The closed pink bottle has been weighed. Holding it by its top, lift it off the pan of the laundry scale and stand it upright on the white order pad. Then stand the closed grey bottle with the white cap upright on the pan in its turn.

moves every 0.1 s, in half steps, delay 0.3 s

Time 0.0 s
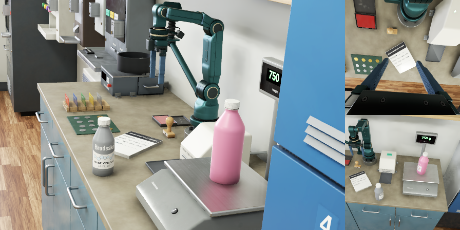C517 R491610691500600500536500407080

hold
R497500492497496500500
R500498480493492501500
R500498463486486503500
R504496448479480504500
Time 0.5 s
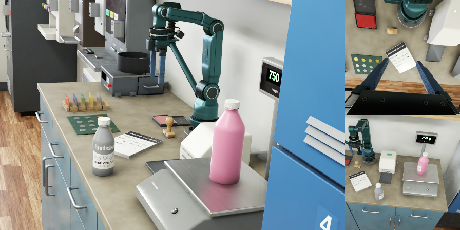C517 R491610691500600500536500407080

R505496435473474504500
R508494424469468506500
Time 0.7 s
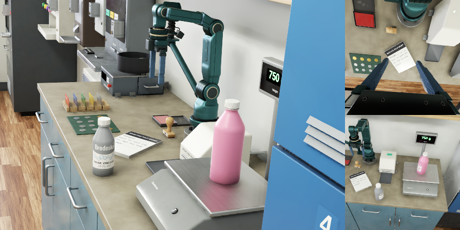C517 R491610689500600498538498407080

R511492412466466506500
R514490404463464506500
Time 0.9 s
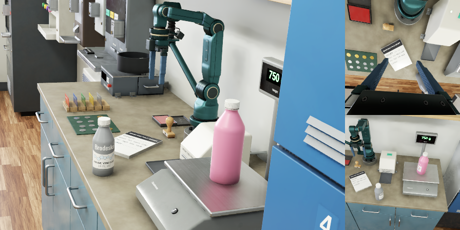C517 R491610685499600493543494410080

R515488397462464504500
R516486392462462504500
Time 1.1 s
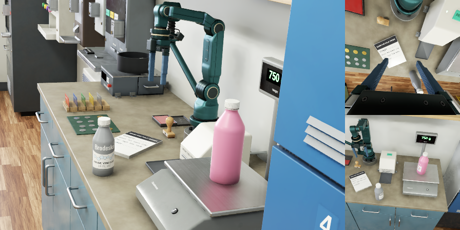C517 R491610680499599484550487414080

R519486390460462506500
R522484387459464504500
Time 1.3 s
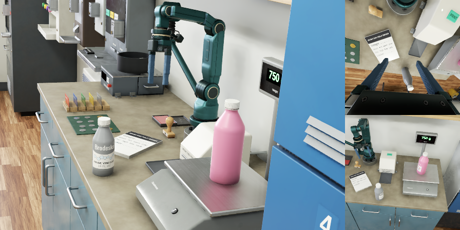C517 R492609672499597475558480421080

R525484384459464504500
R526482382459464504500
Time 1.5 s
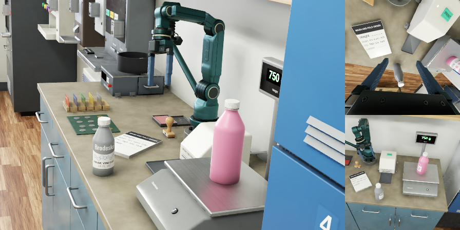C517 R494608664501594466566474430080

R529480382459464504500
R532478382460466506500
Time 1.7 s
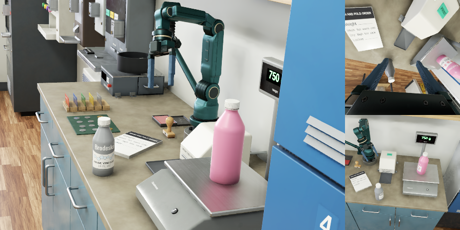C517 R495607655504590456573468440080

R536478381459466507500
R539476381459466507500
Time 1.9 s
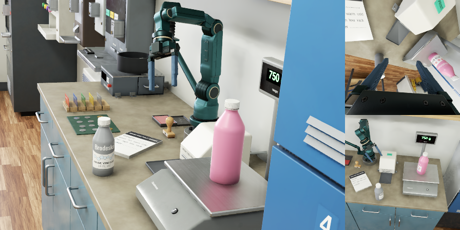C517 R497606646507585447579463451080

R542476381459466507500
R545474381458466509500
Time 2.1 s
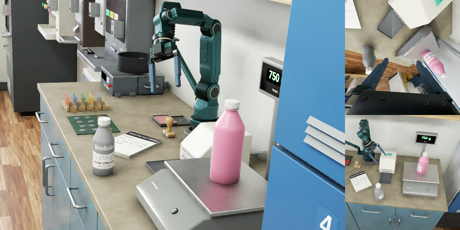C517 R500604637511579440583459462080

R547474384458466509500
R550472387456468510500
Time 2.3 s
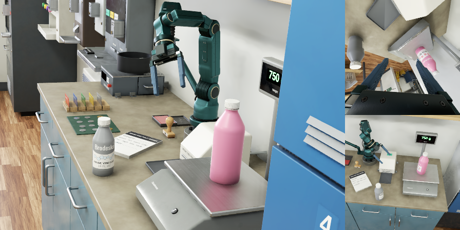C517 R503602628516572433587458475080

R553472389458468512500
R556470392456470513500
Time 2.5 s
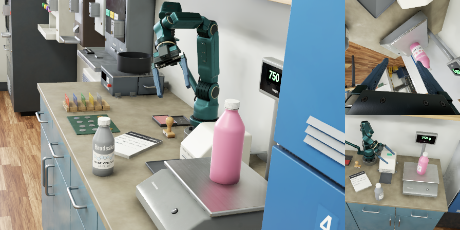C517 R506600619521565427590458488080

R557470396458472514500
R559470401456472516500
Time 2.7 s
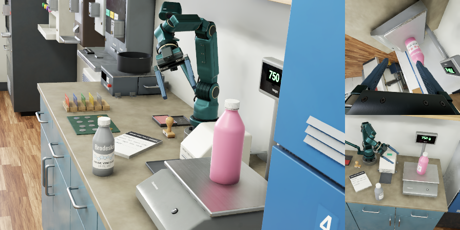C517 R510598610526557422591459500080

R560468408456474516500
R560470413456474519500
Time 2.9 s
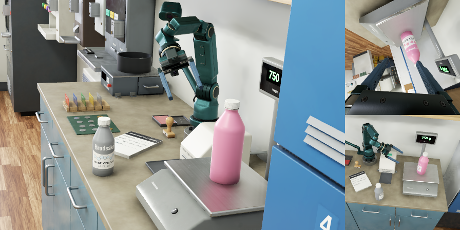C517 R515596602531550419592463512080

R559470420458478517500
R556472426459480519500
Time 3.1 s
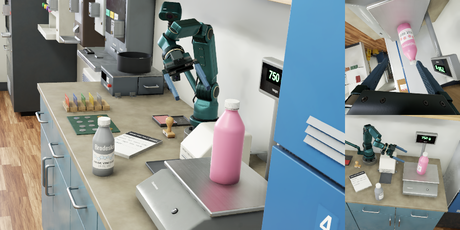C517 R519594594535542416592469523080

R553474435463482517500
R549476442465484516500
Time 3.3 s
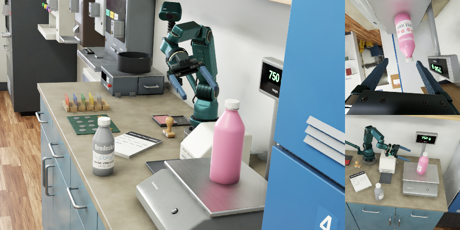C517 R524591587539534414592476532080

R544480453470486513500
R535484462476490510500
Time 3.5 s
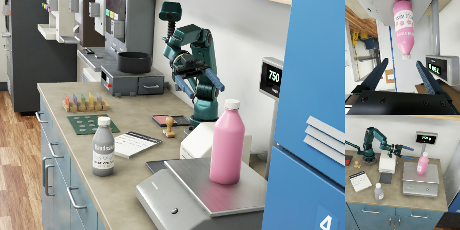C517 R529589582542526413591484539080

R525490474483494509500
R514494486
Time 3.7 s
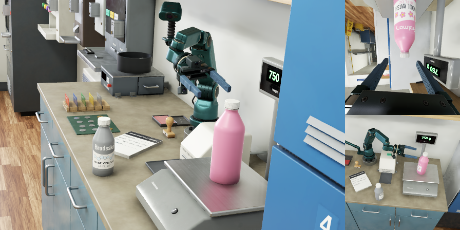C517 R532587577545520413589492544080

hold
hold
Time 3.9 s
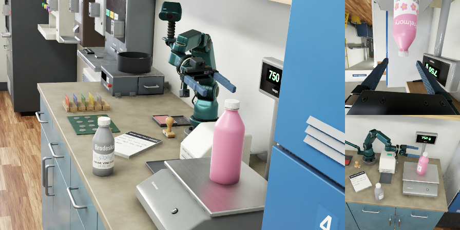C517 R535586574547516413588497547080

hold
hold
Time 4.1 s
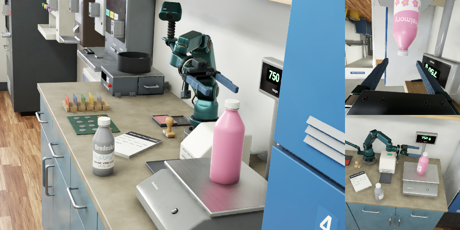C517 R536586573547514413588500548080

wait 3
R508504486
R517510469
R527520448
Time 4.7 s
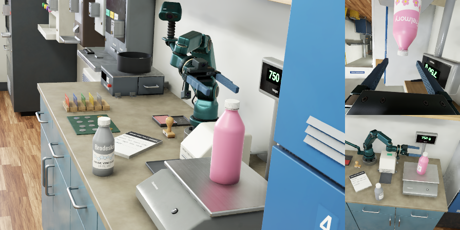C517 R536586573547514413588500548080

R535526433
R538528428
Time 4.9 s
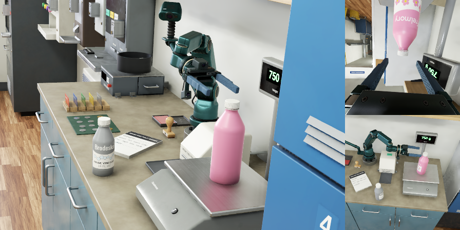C517 R537586572547514413588500548080

R536526432
R528520446499500499500
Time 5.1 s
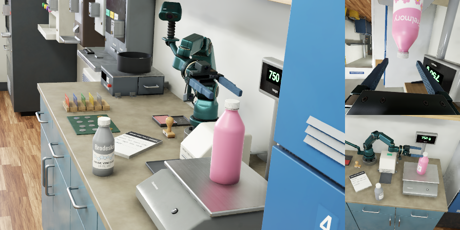C517 R539587568548514413588500548080

R520512463
hold
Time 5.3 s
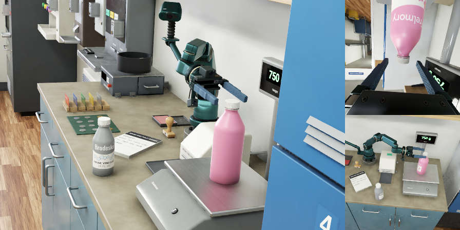C517 R542590563548514413588500548080

hold
R501502496
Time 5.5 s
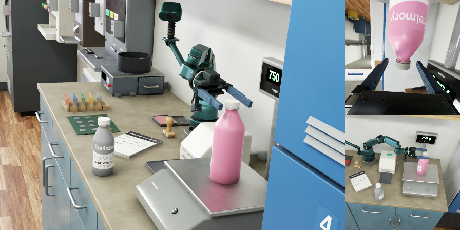C517 R544591558548514413588500548080

R501502499500500500460
R500500500500500500460
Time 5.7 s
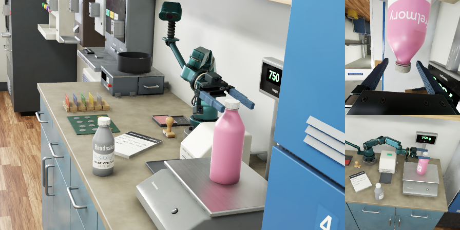C517 R545592557548514413588500548080

R500500500500500500460
R500500500500500500460
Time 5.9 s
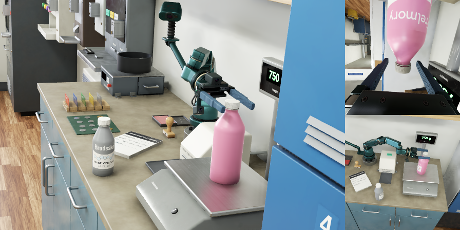C517 R545592557548514413588500548080

R500500500500500500490
R500500500500500500490
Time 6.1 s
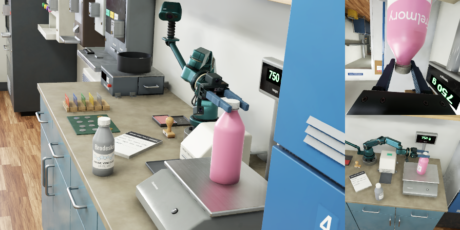C517 R545592557548514413588500548037

R500500500500500500490
hold
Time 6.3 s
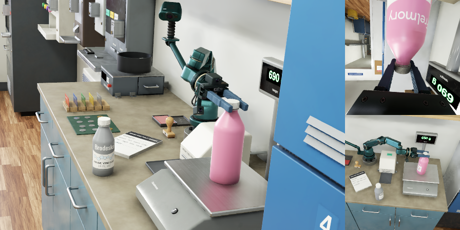C517 R545592557548514413588500548037

hold
hold
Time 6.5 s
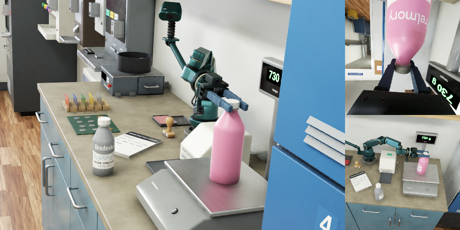C517 R545592557548514413588500548037

hold
R497486506
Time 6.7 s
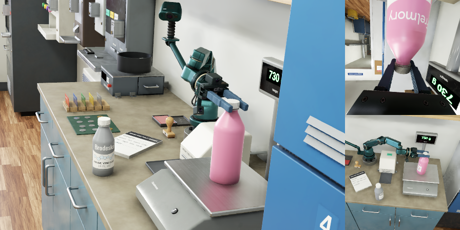C517 R545592557548514413588500548037

R492470514500502500500
R476456530
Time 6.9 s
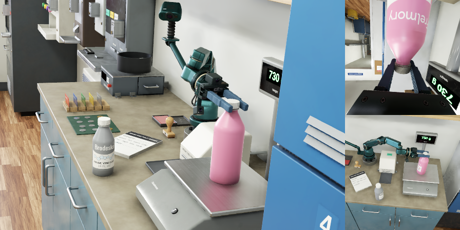C517 R545592557548514413588500548037

R462448544
R442450561
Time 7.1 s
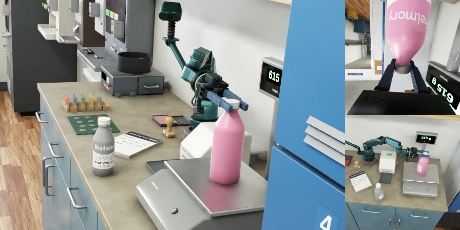C517 R545592557548514413588500548037

R427456574
R414466587
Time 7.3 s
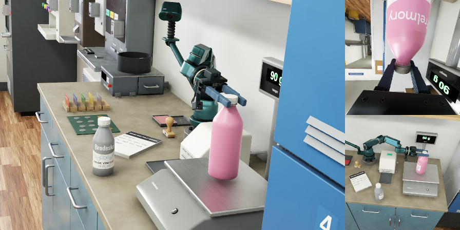C517 R543588559547514413588500548037

R407476597500502500500
R403488604
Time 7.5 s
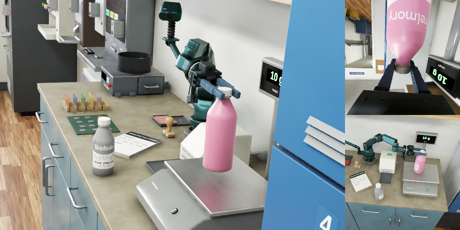C517 R539585564547515413588500547037

R402496611497504500500
R402506616497506500500
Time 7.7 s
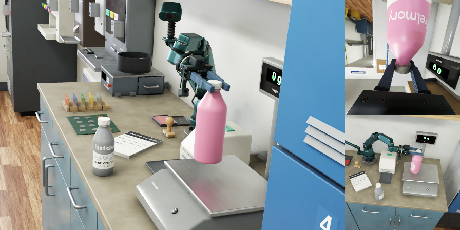C517 R532583570547515413588500547037

R404512619497508500500
R407518622497510500500
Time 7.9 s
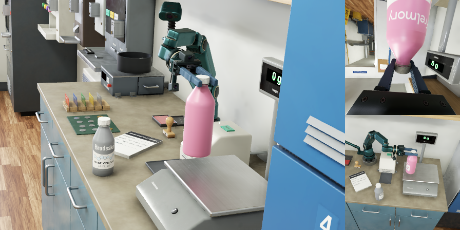C517 R525582578546515413588500547037

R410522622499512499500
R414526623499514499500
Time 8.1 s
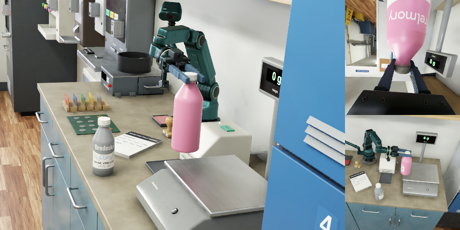C517 R517583587545515412589500545037

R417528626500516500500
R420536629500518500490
